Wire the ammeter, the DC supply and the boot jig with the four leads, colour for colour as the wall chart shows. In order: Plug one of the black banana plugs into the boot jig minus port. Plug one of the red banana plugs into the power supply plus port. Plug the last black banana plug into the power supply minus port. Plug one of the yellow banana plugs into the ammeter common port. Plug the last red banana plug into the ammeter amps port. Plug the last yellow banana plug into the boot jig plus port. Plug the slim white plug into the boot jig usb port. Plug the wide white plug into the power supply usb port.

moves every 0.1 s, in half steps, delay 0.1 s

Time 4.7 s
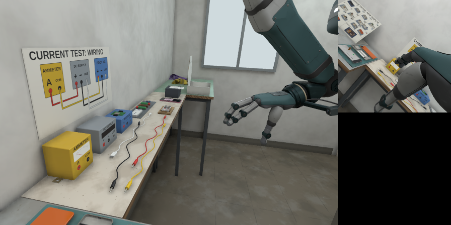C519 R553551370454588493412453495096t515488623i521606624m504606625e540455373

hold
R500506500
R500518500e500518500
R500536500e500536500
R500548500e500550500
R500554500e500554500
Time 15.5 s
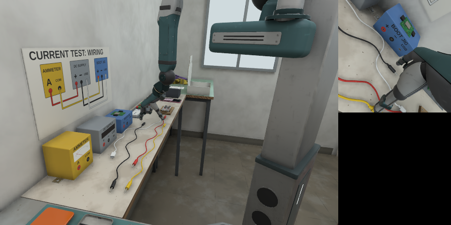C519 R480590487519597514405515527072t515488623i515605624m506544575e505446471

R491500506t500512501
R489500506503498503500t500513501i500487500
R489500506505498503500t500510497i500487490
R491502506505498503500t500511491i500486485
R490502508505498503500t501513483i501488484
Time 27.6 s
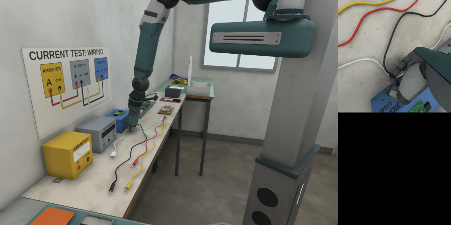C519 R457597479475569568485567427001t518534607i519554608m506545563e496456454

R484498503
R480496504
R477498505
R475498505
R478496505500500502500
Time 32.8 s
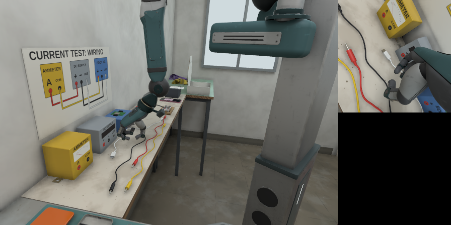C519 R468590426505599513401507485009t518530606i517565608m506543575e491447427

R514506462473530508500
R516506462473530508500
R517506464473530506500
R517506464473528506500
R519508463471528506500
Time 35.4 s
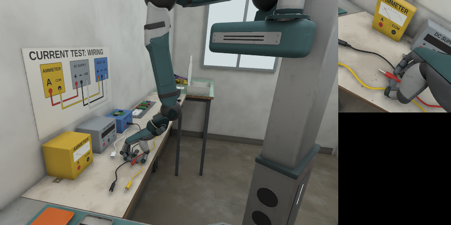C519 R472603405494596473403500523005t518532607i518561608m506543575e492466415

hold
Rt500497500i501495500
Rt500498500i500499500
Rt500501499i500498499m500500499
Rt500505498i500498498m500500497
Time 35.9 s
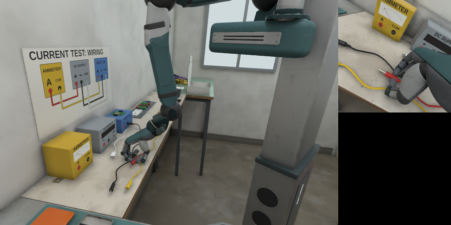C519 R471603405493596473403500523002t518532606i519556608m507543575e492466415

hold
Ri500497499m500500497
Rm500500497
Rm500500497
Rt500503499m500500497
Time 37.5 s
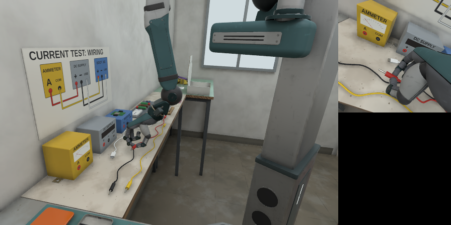C519 R472591411494594468408507538000t518536606i519555608m507545563e491453420

R486498511482532483500
R488498511483532485500
R486498511483534485500
R486500511483534485500
R486500511484534485500
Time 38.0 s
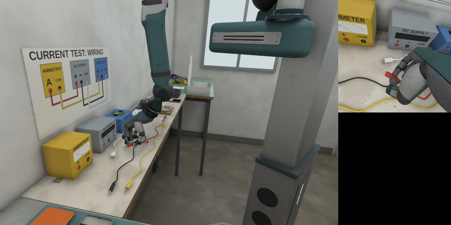C519 R468590413494588454424526560000t518536606i519555608m507545563e491449422

R486500511484534485500
R486500511485534487500
R486498511487534486500
R486498511487534486500
R486498511486536485500
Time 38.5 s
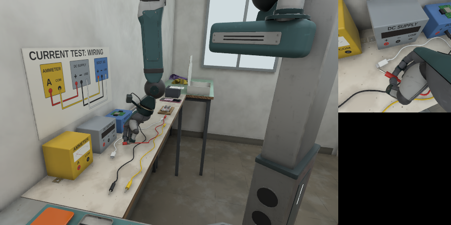C519 R464590415489582444449544574000t518536606i519555608m507545563e491447424

R488500511488536484500
R486500509489536486500
R488500509489536486500
R488498509491536486500
R488498509491536486500
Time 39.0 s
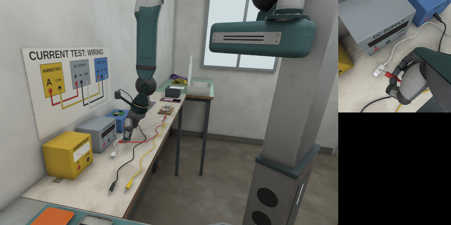C519 R460590417480578440481557580000t518536606i519555608m507545563e491446425

R484500510493536485500
R481506508493534487500
R477516509496530489500
R473530508498518492500
R473538508499508496500
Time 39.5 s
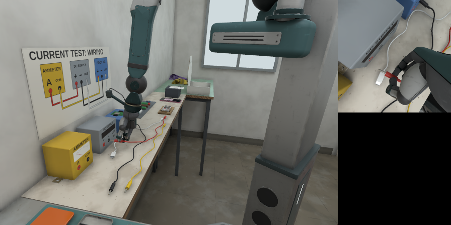C519 R455591419471576442512563577000t518536606i519555608m507545563e491447426

R483526506
R493510504
hold
hold
R493500504
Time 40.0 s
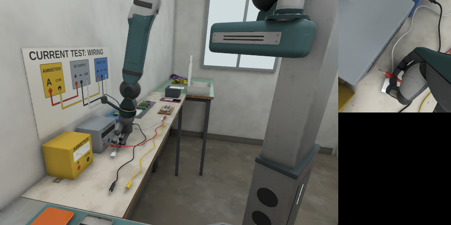C519 R452596420470577443516563576000t518536606i519555608m507545563e491454426

R485500507500502500500
R485500507
R489500504
R490500502
R490500502
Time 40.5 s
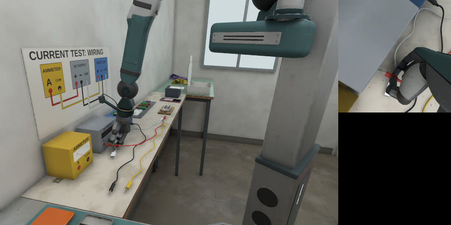C519 R449596421470577443517563576000t518536606i519555608m507545563e491454427

hold
hold
hold
R494502499t501511494i502489493
R489504498500498500500t502517490i504484489
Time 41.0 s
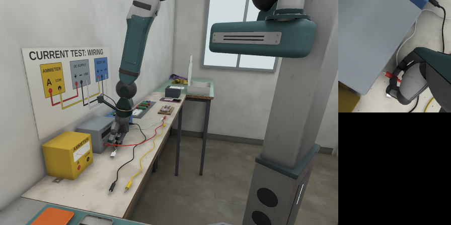C519 R448596422470577443517563576000t518536606i519555608m507545563e491455427

R489502498i503483489
R489500498t503517490i501483488
Rt504517490
hold
Ri504483488
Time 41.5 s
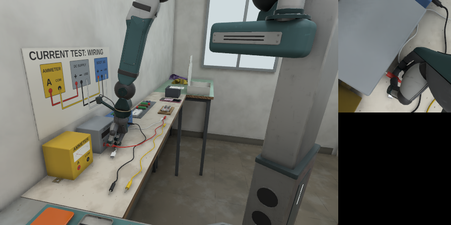C519 R447597421470577443516563576000t516536605i519555608m507545563e491456427

R490498500
R486498501
R482498502
R484498501
R480496500
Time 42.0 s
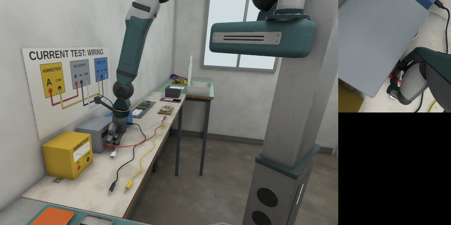C519 R445597421471577443516563576000t516536606i519555608m507545563e491457427

R476498501
R472498502
R474498502
R476496501
hold
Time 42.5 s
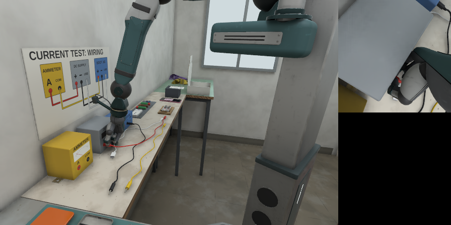C519 R443597422471577443517563576000t515537605i519555608m507545563e491458427

hold
hold
R491496498500498502500
R500496498
R502498498
hold
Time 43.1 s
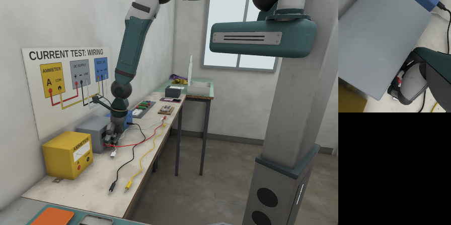C519 R443597422470577443516563576000t515537605i519555608m507545563e491457427

hold
hold
Rt502509496i502491495
Rt499500500i500499500
Rt500498500i500502500
Rt500495501i499504500
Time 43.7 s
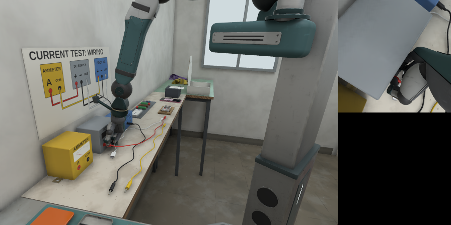C519 R444597422470577443516563576000t516536606i519556608m507545563e491457427

Rt501493499i499509499m500499503
Rt501492501i499509499m500500506
Rt501497500m500498507
Ri499501500m500499507
Rt501501500i500499500m499500505
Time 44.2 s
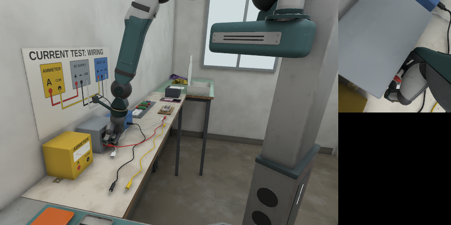C519 R443597421471577443515563576011t516528606i518566608m507544568e491457427

Ri500498500m499501504
hold
hold
R512480510500502500500t500499500i500501500
R524458517
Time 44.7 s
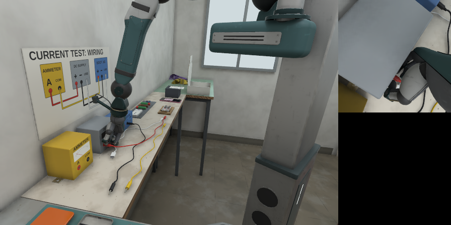C519 R443597421471577443516563576010t517529606i517565608m506544574e491457427

R533440511500498502500
R538438494500492502500
R528458478503480505500i500499500
R513486466504470509500
R504504462506464511500
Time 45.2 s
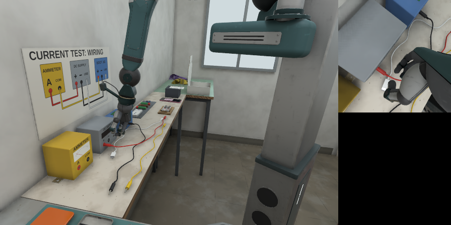C519 R451584422472577442510562578011t517528606i517566608m506544574e492442428

R503508465506462511500
R503506465507462513500
R505506464507464513500
R504506462507464513500
R504508462509464512500
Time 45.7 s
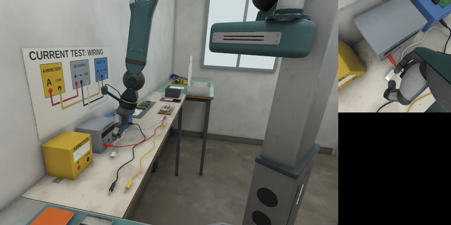C519 R452585413482578439481558579011t517528606i518566608m506544574e492444422

R505506464509464512500
R507506464509466512500
R505506464509466512500
R506506462509466512500
R506506462509464514500
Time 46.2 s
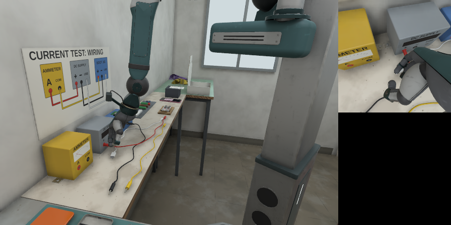C519 R453588404494581442448547571011t517528606i518566608m506544574e492446417

R507506464509464514500
R508506463511466514500
R508506463511466514500
R508506461511466514500
R508506461511466514500
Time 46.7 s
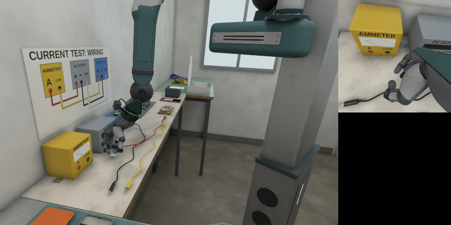C519 R455589395501586449423533555011t517528606i518566608m506544574e492449410

R510506463511466514500
R510506463511466514500
R510504463512466516500
R510504463512468516500
R512506463512468516500
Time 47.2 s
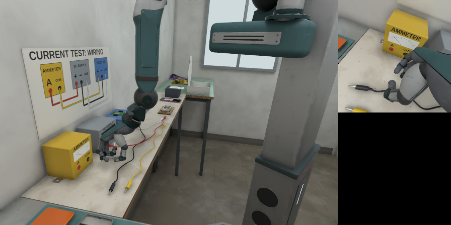C519 R457591386504591460407517531011t517528606i518566608m506544574e494451404

R512506463512468516500
R514506462514466517500
R513506466512470516500
R509504478508482510500
R504502491503492503500
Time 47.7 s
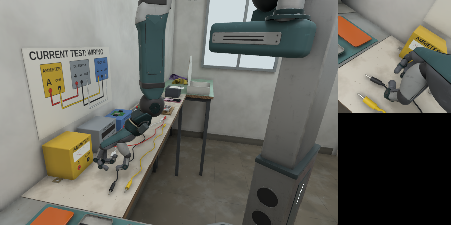C519 R460593378501596470400503506011t517528606i518566608m506544574e495455397

hold
hold
R498518482500498500500
R497536468500494500500
R496538474
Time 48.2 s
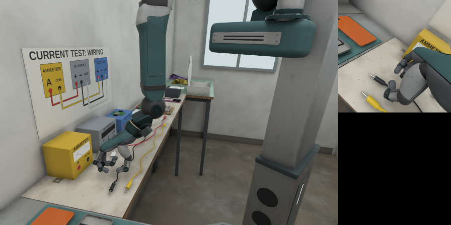C519 R461594375500596473400500500011t517528606i518566608m506544574e496457396

R497528488500498500500
R502520498
R502516500
R500514500
R500512500
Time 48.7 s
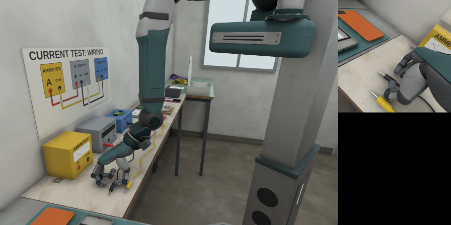C519 R460601372501596473400500498011t517528606i518566608m506544574e497464394

R500508500
hold
hold
Rt500500501
Rt500505501i500495500
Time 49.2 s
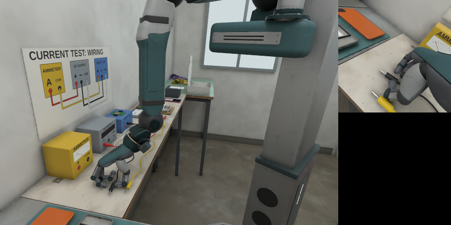C519 R460603372501596473400500498011t517528606i518565608m506544574e497466394

hold
hold
Rt500503500i501495500
Ri501495500
Rt500502500i501495500
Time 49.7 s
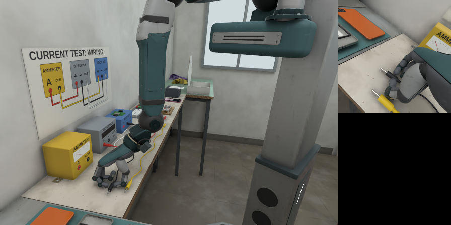C519 R460603372501596473400500498005t518532606i518561608m506544574e497465394

R500502502t500502500i500495500
Rt500499500i500499500
Rt500501499i500498499m500500499
Rt500502498i500498498m501500497
Rt500504498i500496498
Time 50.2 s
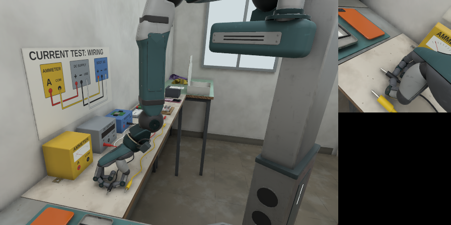C519 R460603372501596473400500498002t518533606i519556608m506544574e497466394

Rt500503499m500500497
Rm500500497
Rt500501500i500498500m500500497
Rt500502499i500497499m500500497
Rm500500497
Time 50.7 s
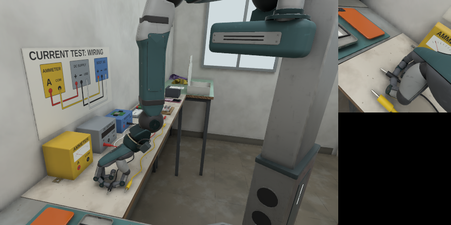C519 R460603372501596473400500498000t518534606i519556607m506544570e497466394

Rt500503499m500500497
R500500502i501496498m500501498
R501490512500502500500t500506497i501494497m500501498
R499474523500506500500m500501498
R498444529498508500500t501504499i501496499
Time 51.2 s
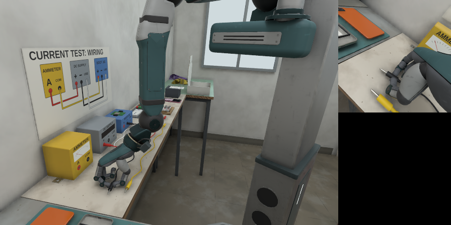C519 R460603373501596473400500498000t518535606i519556608m507545565e497465394

R498426531497512497500t501503499i501497499
R501432533492520491500
R504452536489528486500t501504498i501496497
R502466538486532485500t501505498i501495497
R503470540486532483500t500503499i500497498
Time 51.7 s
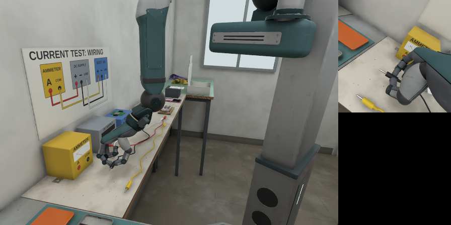C519 R461588381501595468401505513001t518535606i519555608m507545564e495450399

R503470540486534483500
R505470540486534485500m500500501
R505472540488534484500t501503499
R503472540488534484500
R503474540489534486500
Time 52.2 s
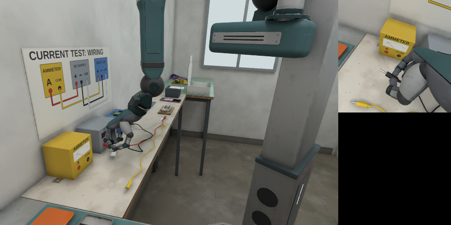C519 R462580390503590456411522539001t517535606i519556608m507545564e495440406

R503478540489534486500
R500486539489536486500
R501494541489536486500
R499504541489536488500
R497512542489536488500
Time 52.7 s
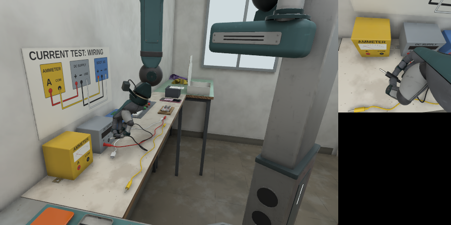C519 R462576399498584446431538561001t518535606i519555608m507545565e495434413

R497518544489536488500
R495520544491536488500
R495520544491536488500
R497522544491536488500
R495520542491536488500
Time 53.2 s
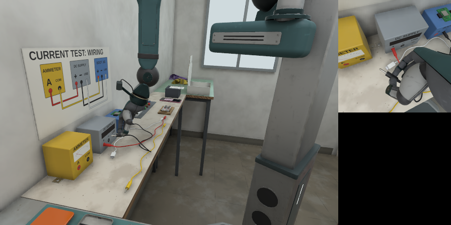C519 R461580409488580441458550576001t518535606i519555608m507545565e493437420

R495520544491538488500
R497520544492538490500
R497522544492538490500t501504498i501496498
R497520542494536489500t500503499
R497522542494536489500
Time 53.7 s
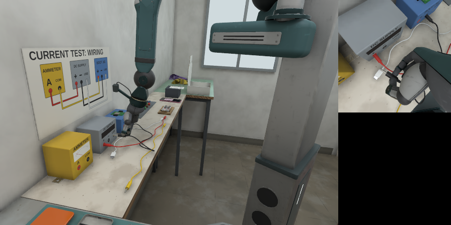C519 R459585419476577440490559580001t518535606i519555608m507545565e492441427

R490528539494534491500t500504498m500500499
R483536536496530491500
R479542525497518495500
R475542516
R483528508t501505498i500495498
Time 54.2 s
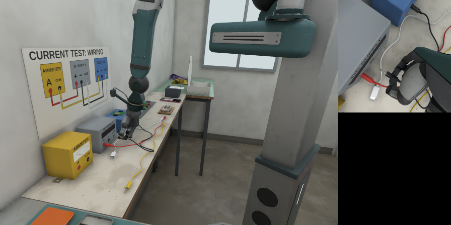C519 R456593428467576444516563576000t517535606i519555608m507545564e491449432

R493510504500500500500
Rt501503499i500497499m500500499
Rm500499500
Rm500500501
R491498504i501497498
